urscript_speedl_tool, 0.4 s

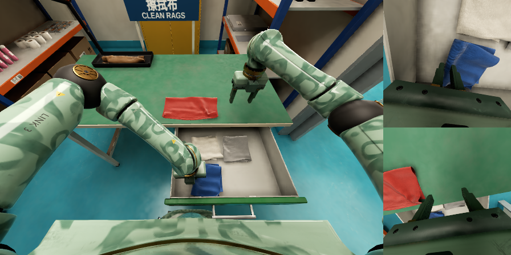R 210 388 404, 0 100 0, 100 0 1, 69. L 4 552 126, 11 99 0, 99 -11 1, 16. Base. Head 0 56. Camera 1262, 0 83 56, 100 0 0

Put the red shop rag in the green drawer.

speedl(in_tool([0.000, 0.000, 0.000, 0.00, 0.00, 0.00]), a=5) # right
rq_move(95) # right
speedl(in_tool([0.004, -0.008, -0.080, 0.15, 0.00, 0.00]), a=5) # left
rq_move(212) # left
set_base([0.000, 0.000, 0.000])
set_head([0.00, 0.00])
